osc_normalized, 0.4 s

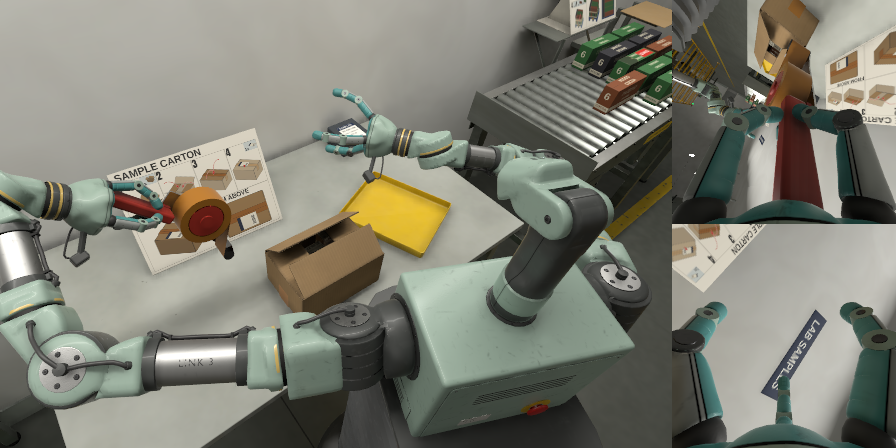R 550 148 467, 51 86 -2, -17 12 98, 134, tips 0 -76 147, 65 38 147, -65 37 147. L 378 519 423, 30 -73 -62, 19 68 -71, 14, tips 0 19 144, 9 -4 145, -14 -9 145. Base. Camera -216 334 1015, 64 -19 -74, -21 -98 6

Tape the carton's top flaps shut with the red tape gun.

[-0.005, -0.015, 0.002, 0.000, 0.000, 0.000, -0.89, 0.000, 0.000, 0.000, 0.000, 0.000, 0.000, 0.000, 0.000, 0.000, -0.004, -0.010, 0.003, 0.000, 0.000, 0.000, 1.00, 0.000, 0.000, 0.000, -0.002, -0.010, 0.008, 0.000, 0.000, 0.000, 0.000, 0.000, 0.000]
